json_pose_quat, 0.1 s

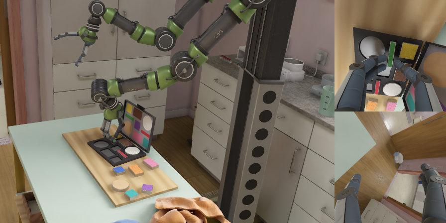R 756 -208 341, 77 -1 -64, 62 -23 75, 126, tips 0 -75 146, 12 74 147, -12 74 147. L 560 96 57, 0 0 -100, -83 -55 0, 15, tips 0 17 145, 12 -16 147, -12 -15 146. Camera 681 1605 871, -21 -89 -41, -98 19 9
{"right": {"position": [0.756, -0.208, 0.341], "rotation": [0.267, 0.710, 0.560, 0.333], "gripper": 0.126, "thumb": [0.000, -0.075, 0.146], "index": [0.012, 0.074, 0.147], "middle": [-0.012, 0.074, 0.147]}, "left": {"position": [0.560, 0.096, 0.057], "rotation": [0.000, 0.881, -0.473, -0.001], "gripper": 0.015, "thumb": [0.000, 0.017, 0.145], "index": [0.012, -0.016, 0.147], "middle": [-0.012, -0.015, 0.146]}}

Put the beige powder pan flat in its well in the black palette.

{"left": {"position": [0.575, 0.108, 0.070], "rotation": [-0.014, 0.860, -0.510, 0.006], "gripper": 0.051, "thumb": [0.000, 0.038, 0.145], "index": [0.012, -0.037, 0.147], "middle": [-0.012, -0.036, 0.146]}}
